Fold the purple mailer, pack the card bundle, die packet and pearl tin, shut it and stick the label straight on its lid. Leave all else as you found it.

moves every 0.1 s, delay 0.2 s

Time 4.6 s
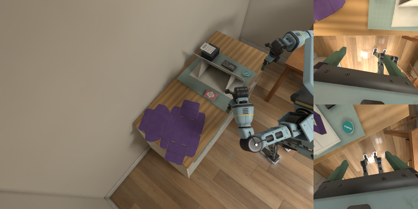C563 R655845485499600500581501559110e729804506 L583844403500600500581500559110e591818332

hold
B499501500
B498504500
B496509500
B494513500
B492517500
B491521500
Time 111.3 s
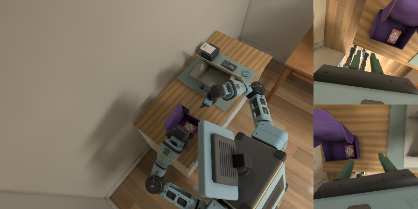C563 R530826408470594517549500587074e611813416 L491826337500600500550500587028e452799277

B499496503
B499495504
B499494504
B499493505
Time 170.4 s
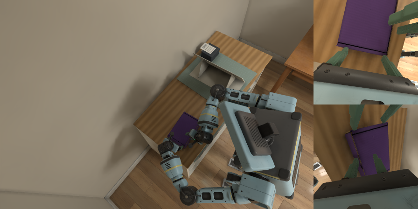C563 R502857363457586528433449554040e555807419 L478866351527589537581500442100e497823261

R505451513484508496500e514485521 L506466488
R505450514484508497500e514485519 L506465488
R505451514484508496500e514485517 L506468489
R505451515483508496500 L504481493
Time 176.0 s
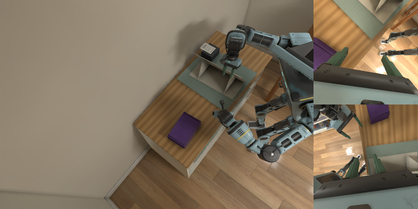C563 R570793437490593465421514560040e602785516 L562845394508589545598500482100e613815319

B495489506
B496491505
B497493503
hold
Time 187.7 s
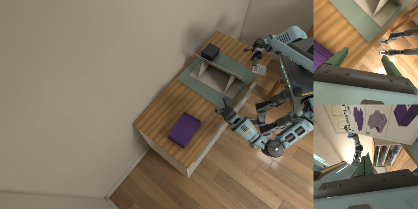C563 R632846487466498406483598504000e727854540 L565846398507589545599500484100e617815323

B503512491
B504514490
B505516488
B505518486
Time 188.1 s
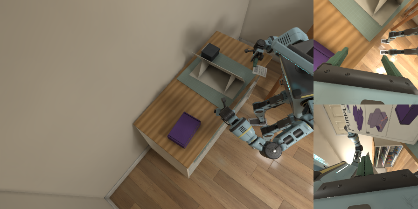C563 R632846484463498407483598504000e729854534 L563845396509589544598500481100e613815320

B505520485
B506522484
R500500499 B507524482
B507526480
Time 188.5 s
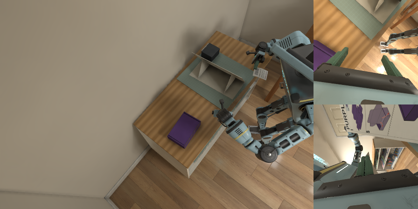C563 R632846477458498409483598505000e731854524 L559845393511589544597500476100e606815315

B508528479
B508529478
B508530477
B509532475
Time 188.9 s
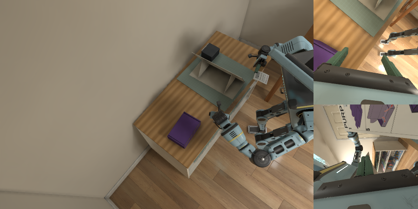C563 R632846469453498412483598506000e734854509 L554846390513589543596500471100e595815309

B510533474
B510535474
B510536473
B510536472
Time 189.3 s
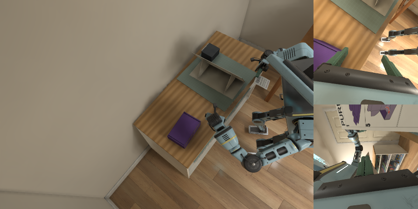C563 R631846458445498416484598508000e736854491 L546846386517589542593500462100e582815302

B511537472
B511538471
B511539470
B511539470
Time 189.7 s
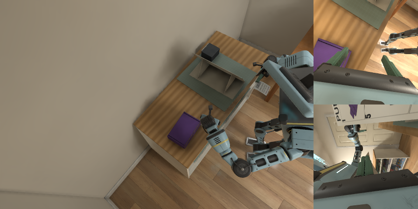C563 R629846447438498421485598509000e737854471 L538846383521589540589500454100e567815296

B511539471
B511539471
B512539470
B512539470
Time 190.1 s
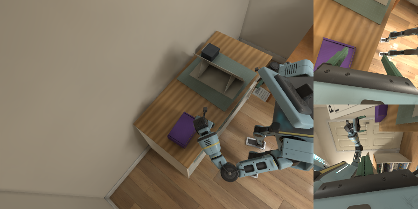C563 R626846436431498427486598511000e735854449 L530846380525589538584500446100e550815291

B511539470
B511538471
B511537472
B510536472
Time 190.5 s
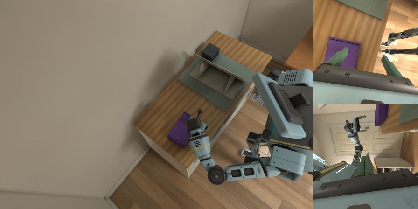C563 R622846425425498434487598512000e732854428 L521845378528589536579500439100e533815288

B510536473
B510535474
B510534474
B509533475
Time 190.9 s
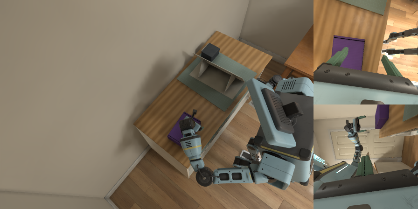C563 R618846416420498440487598513000e727854409 L514846377530589534574500433100e517815286

B509531476
B508530477
B508528479
B507526480
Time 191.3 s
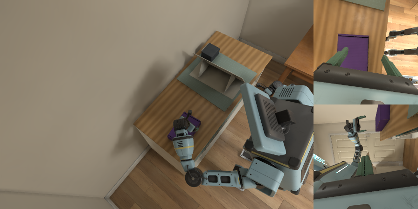C563 R613846408416498446489598514000e722854393 L506846377533589531569500428100e503815286

B507525481
B506523483
B506521484
B505519486
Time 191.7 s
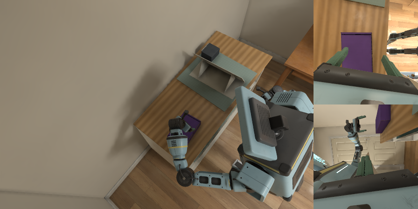C563 R609846402413498451489598514000e717854380 L501846377535589529565500424100e492815286

B505517487
B504514489
B503512491
B502510493
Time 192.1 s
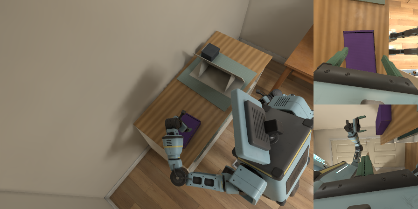C563 R606846397411498455490598515000e713854372 L496846377536589528561500421100e484815287

B502507494
B502505496
B501503498
hold
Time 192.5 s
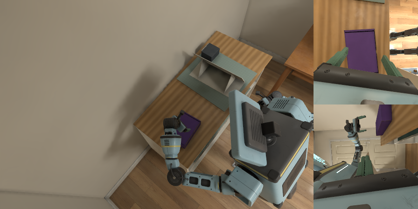C563 R605846396410498456490598515000e711854368 L495846377536589527560500420100e480815288

hold
hold
hold
hold
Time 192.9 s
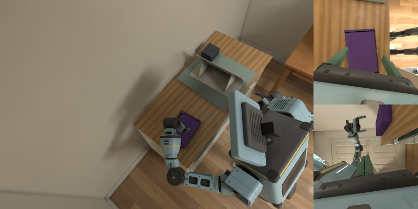C563 R605846396410498456490598515000e710854368 L495846377536589527560500420100e480815288

R477501499500497499500 L499503496499497501460
R455501498501494498500 L498505491499494502460
R447501498501493497500 L496507490498494502460
R447502498501494497500 L496507490498494501460
R448502498501494497500 L496506490498493502460
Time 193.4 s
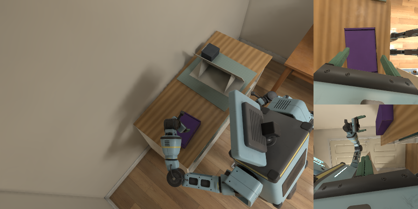C563 R589847394414500450491598515000e703859385 L494847374533590528565500424072e480815284

R447502498501493496500 L497505490498493502461
R447502499501493496500 L497506490499494502500
R447502500501494497500 L496507490499494502500
R447501500501494497500 L496506490498493502500
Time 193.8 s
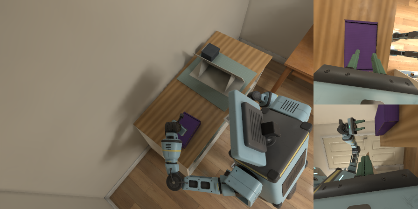C563 R565847392420505441494599516000e682865407 L493850370527592528573500431018e479816279

R447501502501494497500 L497506490498493502500
R446501505501494497500 L497506490498494502500
R447501506502494497500 L497506490498494501500
R447500508502494497500 L498504494
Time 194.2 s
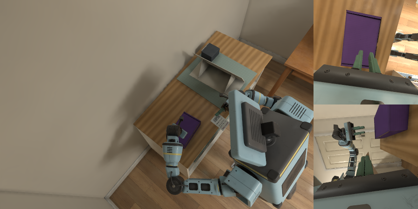C563 R545848392425508434496599517000e655868417 L492853366522593528579500438018e479816274

R448499510501495498500 L499501498
R448499513500497499500
R448499514
R448500512
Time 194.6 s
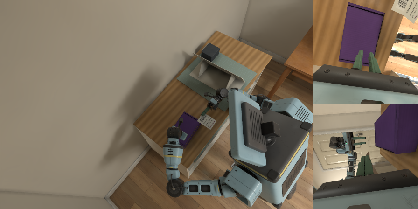C563 R518848395432511428498598518000e628864419 L491854364520594528581500442018e479816272

R450504509
R458515500
R468525492
R484519492
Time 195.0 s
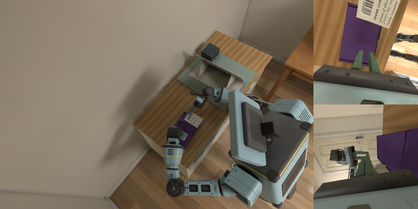C563 R499849398432511427498598518000e607858416 L491854364520594528581500442018e479816272

hold
R500501501
hold
hold
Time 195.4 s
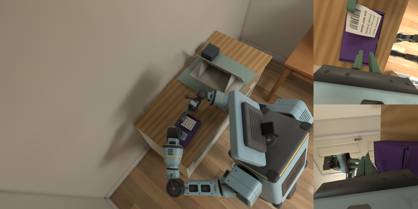C563 R493855395432511428498598518000e604858413 L491854364520594528581500442018e479816272

hold
R499508501 L504503504
R497517502500499500500 L507506508
R496520502 L508508509
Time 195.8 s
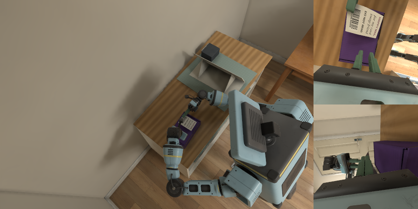C563 R493855395432512428498598518000e604858412 L491854364520594528581500442018e479816273

R496519502501499500500 L509507509
R497519501 L509507509
R497518502500499500500 L508506509
R498512501 L505504506
